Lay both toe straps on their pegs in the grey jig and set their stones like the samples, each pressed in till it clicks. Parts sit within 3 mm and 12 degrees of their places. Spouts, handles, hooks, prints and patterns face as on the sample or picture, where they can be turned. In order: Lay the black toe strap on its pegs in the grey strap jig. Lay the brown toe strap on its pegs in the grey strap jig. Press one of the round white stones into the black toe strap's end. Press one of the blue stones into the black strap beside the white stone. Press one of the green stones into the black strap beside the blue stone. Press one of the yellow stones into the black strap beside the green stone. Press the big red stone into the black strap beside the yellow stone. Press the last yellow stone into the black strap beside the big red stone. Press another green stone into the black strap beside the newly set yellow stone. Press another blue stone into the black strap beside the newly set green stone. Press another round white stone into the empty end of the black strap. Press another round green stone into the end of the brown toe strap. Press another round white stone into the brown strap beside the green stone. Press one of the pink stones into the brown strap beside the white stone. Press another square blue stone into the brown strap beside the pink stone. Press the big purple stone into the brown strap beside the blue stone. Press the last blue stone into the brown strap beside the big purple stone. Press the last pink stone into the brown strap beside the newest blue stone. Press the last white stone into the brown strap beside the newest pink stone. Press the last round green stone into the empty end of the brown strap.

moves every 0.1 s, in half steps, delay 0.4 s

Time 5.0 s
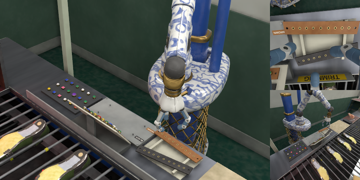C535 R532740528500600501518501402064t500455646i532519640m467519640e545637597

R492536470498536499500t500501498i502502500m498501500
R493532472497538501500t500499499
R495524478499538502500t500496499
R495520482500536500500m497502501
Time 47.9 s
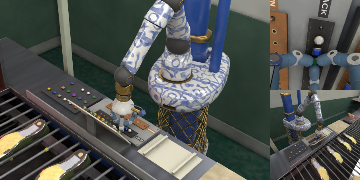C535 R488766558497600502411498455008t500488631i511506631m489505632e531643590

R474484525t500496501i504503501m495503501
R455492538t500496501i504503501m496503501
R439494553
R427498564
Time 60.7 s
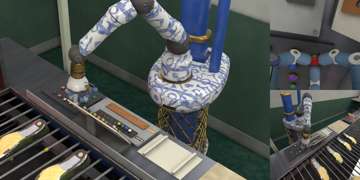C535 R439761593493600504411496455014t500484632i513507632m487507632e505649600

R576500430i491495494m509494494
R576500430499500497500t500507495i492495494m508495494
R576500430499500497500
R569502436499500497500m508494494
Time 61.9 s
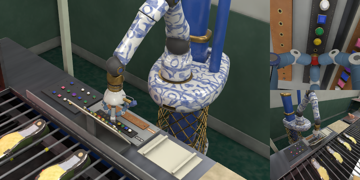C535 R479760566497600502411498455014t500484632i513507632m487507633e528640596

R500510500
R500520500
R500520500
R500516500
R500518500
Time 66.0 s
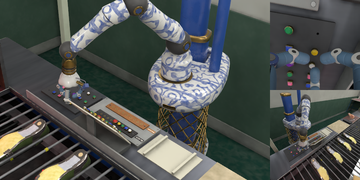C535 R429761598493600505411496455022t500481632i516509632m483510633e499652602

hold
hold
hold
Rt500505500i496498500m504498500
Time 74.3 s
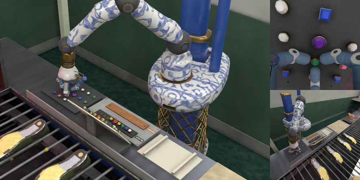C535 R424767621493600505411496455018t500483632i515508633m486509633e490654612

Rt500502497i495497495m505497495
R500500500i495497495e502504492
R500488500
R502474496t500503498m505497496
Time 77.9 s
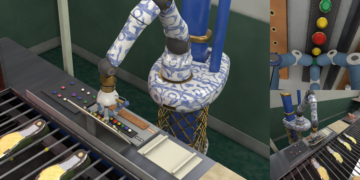C535 R472766573497600502411498455009t500487631i511505632m490506632e521643595

R503496504t500499500i501500500m499500500
R505486504t500498500i501501500m499501500
R505476509t500497500i502501500m498501500
R494476517t500495500i504503500m495503500
R480482528500502500500t500496501i505503501m494503501
R466490543500504500500t500497501
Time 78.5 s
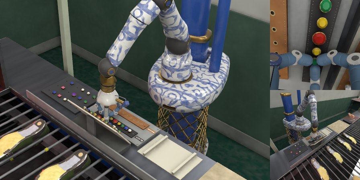C535 R472766573497600502411498455009t500487631i511506632m490506632e522643596

R456494559m497502501
R446498570502502501500i501501500
R440500578502504501500
R438500581
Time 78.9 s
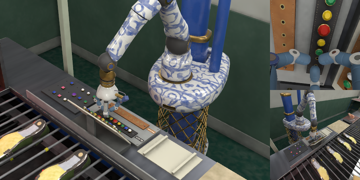C535 R470761577497600502410498456018t500482632i515508632m486508632e523640599

R439500584500504500500
R438500583
R438500583502504501500
R438500581e458516518
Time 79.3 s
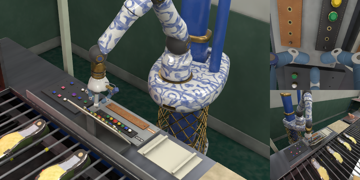C535 R459761591497600502409498458022t500481632i517509633m483510633e516640604

R438502581501502503500e457520519
R438502583499504502500
R438500581
R447500572502504501500
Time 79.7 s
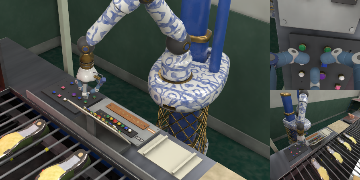C535 R446761609497600503408499460023t500481632i517509633m483510633e506643610

R456500559
R469500541501502503500
R481500526501504503500
R492500512
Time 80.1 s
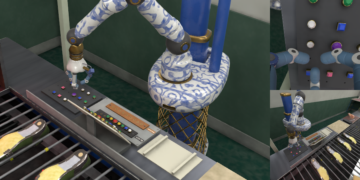C535 R432761627497600502407498462023t500481632i517509633m483510633e497647616

R498500504500500500500
hold
hold
R501518498
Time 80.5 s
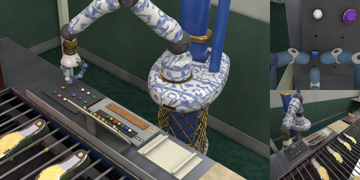C535 R425761637496600503407498465023t500481632i517509633m483510633e491651619

R502534496
R501532498
R501522498
hold
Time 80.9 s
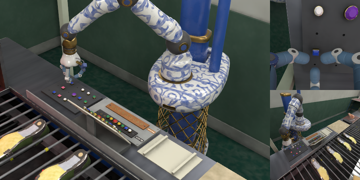C535 R425761637496600503407498465023t500481632i517509633m483510633e491651620

R500502500
hold
hold
Rt500503500i498499500m503499500
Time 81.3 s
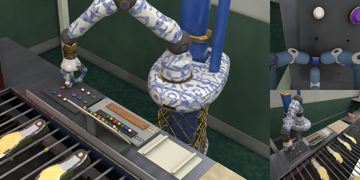C535 R425767637496600503407498465023t500481632i517509633m483510633e488654619

Rt500505500i496498500m504497500
Rt500505500i496498500m504497500
Rt500504500i496498500m504497500
Rt500504500i496498500m505498500
Rt500501500i498499500m505498500
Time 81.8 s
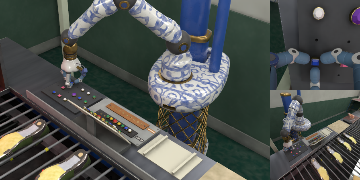C535 R425767637496600503407498465021t500482632i516509633m484509633e488654619

Ri499499499m501500499
Rt500503497i495497496m505497496
R500500500
R500488500t500505497i494497496
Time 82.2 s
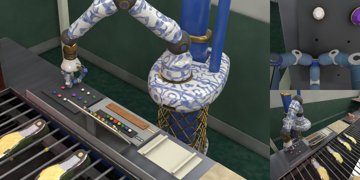C535 R425767637496600503407498465012t500487633i513508633m488507633e488654619

R501474498i493496496m506496496
R509468486t500506497
R521468470499500497500t500506496i492495495m507495495
R535474450
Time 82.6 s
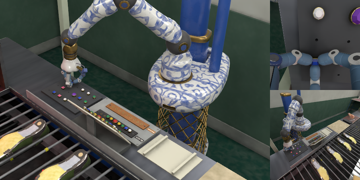C535 R425767637496600503407498465011t500486633i513507633m489506633e488654619

R545482435t500507495i491494494m508494494
R555492422499500497500t500508495i490494493m509494493
R562496412497500496500
R564498409t500509494i488493492m510493492
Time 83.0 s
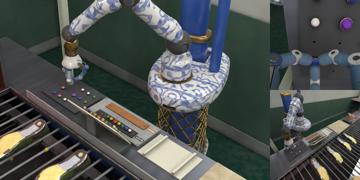C535 R428761633497600503406498465011t500486633i512507633m489506633e493650618

R564500409
R564500409499500497500t500510493i487492490m512492491
R564498409497500496500
R564498409t500511492i486492489m513492490
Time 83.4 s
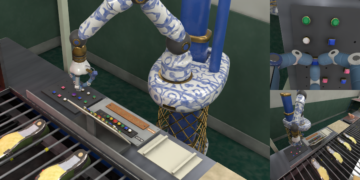C535 R441759615498600502406499465011t500486633i513507633m489506633e502644612

R563500411497500496500
R556506421
R547510434497500496500
R533510454
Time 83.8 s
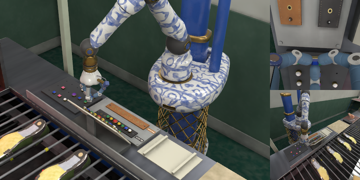C535 R455759595499600501406500465011t500486633i512507633m489506633e512641606

R520508472
R508504488498500499500
R502500496
R500498500498500499500
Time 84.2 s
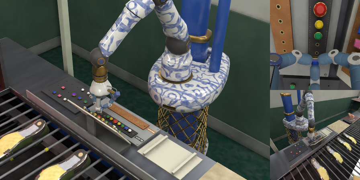C535 R466760579501600500406501465011t500486633i512507633m489506633e518641601

hold
R500502500
R502510501
R502518501m512491490
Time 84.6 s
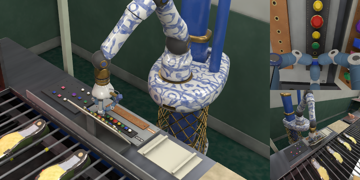C535 R468761576502600499406501465011t500486633i512507633m489506633e519641600

R500518500
R500514500
R500518500
R500520500
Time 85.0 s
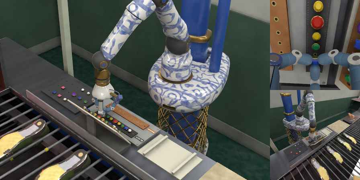C535 R468763576502600498406501465011t500486633i512507633m489506633e519642600

R499516502
hold
Rt500511493m514493490
hold
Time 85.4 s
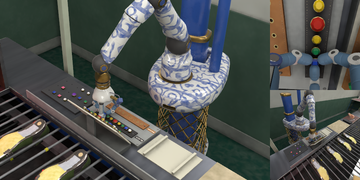C535 R468766576502600498406501465011t500486633i513507633m489505632e517643598

R499510502t500509495i489494493m511495493
R499504502t500503498i496498498m504498498
R501496503t500499500i500500501m499500500
R501486503t500498500i501501500m499501500
R500476504t500497500i502501500m497501500
R493476514502498501500t500497500i502501499m496502500
R484484528502496501500t500497500i503502500m495503501
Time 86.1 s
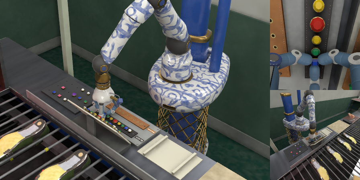C535 R468766576502600498406501465011t500486633i513507632m489505632e517643598

R472490544501496503500
R462494560501496503500m498502500e486498515
R455498574502496501500
R449500582504496502500
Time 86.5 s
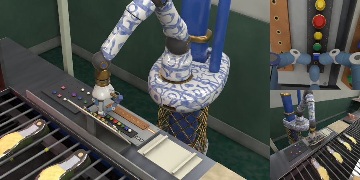C535 R468762578502600499407501464016t500483633i515508633m487506632e518641600

R447500586503496504500
R447500586503496504500
R447500586
R448500584501496503500
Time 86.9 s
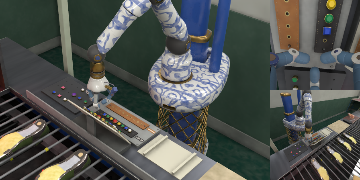C535 R460761590500600499408500462021t500481633i517509633m484509632e515641604

R455500574503496504500
R463500562503496504500
R473500542503496504500
R482500527
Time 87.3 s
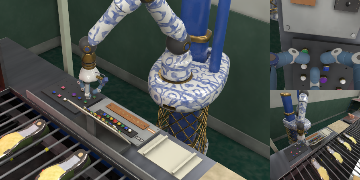C535 R449761609499600501409499459022t500481633i517509633m484509632e508642610

R492500512502498501500
hold
hold
hold
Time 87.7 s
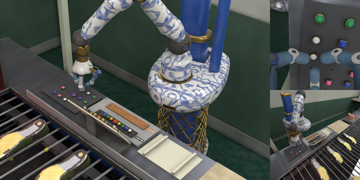C535 R440761623496600502410498456022t500481633i517509633m484509632e502644615

R501518498
R502534496
R501532498
R502522501
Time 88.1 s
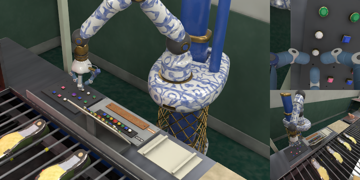C535 R439761624496600503411498455022t500481633i517509633m484509632e501644615

hold
hold
hold
Rt500503500i497499500m502499501
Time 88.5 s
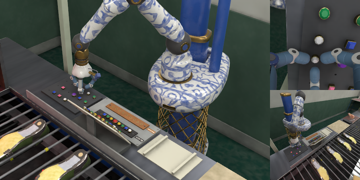C535 R440767624496600503411498455022t500481633i517509633m484509632e498646615

Rt500506500i495498500m504498501
Rm504498500
Rt500505500i495497500m505498500
Rt500504500i495497500m505497500
Rt500504500m505497500
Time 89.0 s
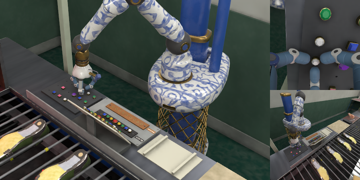C535 R440768624496600503411498455020t500483633i516509633m484509633e498647615

Rt500501499i497498498m503498498
R500502500t500503497i495497495m505497495
R500500500
R500488500
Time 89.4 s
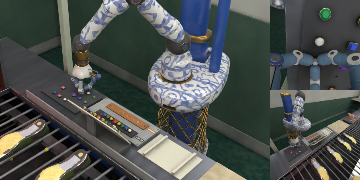C535 R440767624496600503411498455009t500488633i511506634m489506634e498647615

R501476498t500504497i495497496m506497496
R506468487
R513468473t500505496i493496495m507496495
R523474458
